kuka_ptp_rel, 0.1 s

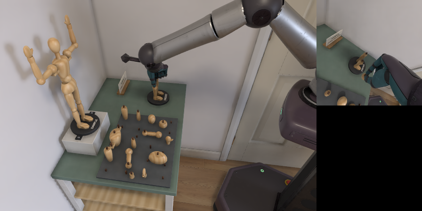R joints -31 57 -15 65 -30 63 107, 658 128 180, 0 -2 -100, 36 -93 2, 0, tips 15 37 124, 16 54 126, 7 44 67, -10 41 59, -21 40 54. Torso joints 680. Camera 218 763 745, 41 -62 -67, -84 -55 -1

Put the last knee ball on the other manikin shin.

PTP_REL {A1 1.78, A2 0.56, A3 -0.23, A4 -0.82, A5 -0.05, A6 -1.37, A7 -1.53}
GRIP(0.5)
